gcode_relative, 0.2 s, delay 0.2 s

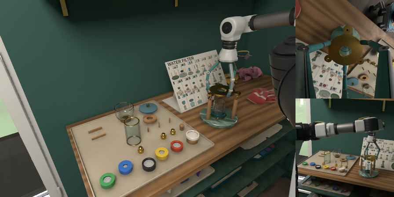R 104 -727 170, 0 0 -100, 64 77 0, 113, tips 0 -59 199, 54 33 200, -57 34 200. Base. Camera 197 157 575, 28 -84 -47, -95 -29 -6

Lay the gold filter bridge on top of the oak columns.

G91 G1 X2.2 Y0.5 Z-0.4 A0.0 B0.0 C0.0 S98.1
M100 (index) -0.2 1.6 0.0
